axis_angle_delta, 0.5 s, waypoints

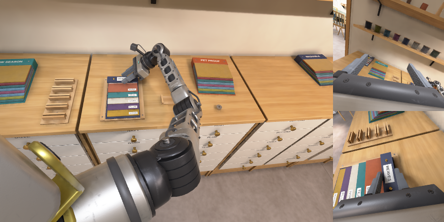R 568 -316 52, 29 70 -65, 93 -37 0, 35. L 342 273 450, 97 -22 -7, -21 -97 14, 110. Base. Camera -37 -111 622, 49 -39 -78, -51 -86 11

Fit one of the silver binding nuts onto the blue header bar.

right position: -0.1 -0.1 1.1; gripper: 5.2
base: 0.0 0.0 0.0
